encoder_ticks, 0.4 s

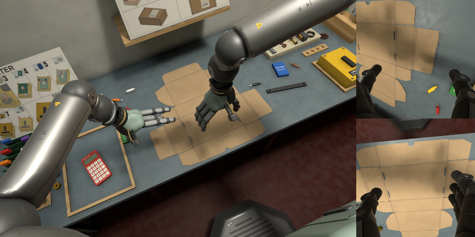R joints 111 1 -120 94 -59 19 93, 494 34 150, 0 0 -100, 0 100 0, 120, tips 0 -70 145, 23 68 147, 0 68 147, -23 68 147. L joints 88 56 -97 90 -68 19 36, 552 275 124, -1 -41 -91, -1 91 -41, 119, tips 0 69 145, 23 -103 129, 0 -67 147, -23 -103 129. Torso joints 756. Base. Camera 179 243 763, 51 -11 -85, -38 -92 -11
3315,2057,686,3118,1372,2268,3104,120,0,-70,145,23,68,147,0,68,147,-23,68,147,3046,2688,948,3069,1274,2263,2456,119,0,69,145,23,-103,129,0,-67,147,-23,-103,129,756,0,0,2048

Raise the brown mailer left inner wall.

3297,2067,663,3094,1384,2261,3072,92,0,-58,145,23,50,146,0,50,146,-23,50,146,3042,2678,943,3072,1274,2240,2464,91,0,57,146,23,-102,129,0,-50,147,-23,-102,129,756,0,0,2048
